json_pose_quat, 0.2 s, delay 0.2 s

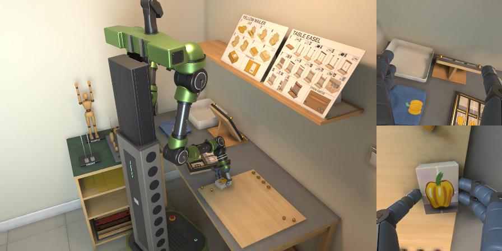R 270 -265 41, 0 -1 -100, 13 99 -1, 52, tips 0 -34 145, 12 35 146, -12 35 147. L 475 323 516, 81 -18 -55, -14 -98 11, 126, tips 0 75 145, 12 -74 147, -12 -74 147. Base. Camera -790 -1274 1268, 54 67 -50, 77 -64 -3
{"right": {"position": [0.270, -0.265, 0.041], "rotation": [0.001, -0.065, -0.998, 0.003], "gripper": 0.052, "thumb": [0.000, -0.034, 0.145], "index": [0.012, 0.035, 0.146], "middle": [-0.012, 0.035, 0.147]}, "left": {"position": [0.475, 0.323, 0.516], "rotation": [0.083, 0.880, -0.038, 0.467], "gripper": 0.126, "thumb": [0.000, 0.075, 0.145], "index": [0.012, -0.074, 0.147], "middle": [-0.012, -0.074, 0.147]}, "base": [0.000, 0.000, 0.000]}

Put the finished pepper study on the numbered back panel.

{"right": {"position": [0.271, -0.265, 0.046], "gripper": 0.050, "thumb": [0.000, -0.033, 0.145], "index": [0.012, 0.034, 0.147], "middle": [-0.012, 0.034, 0.147]}, "left": {"position": [0.474, 0.323, 0.516], "rotation": [0.082, 0.879, -0.038, 0.467]}}
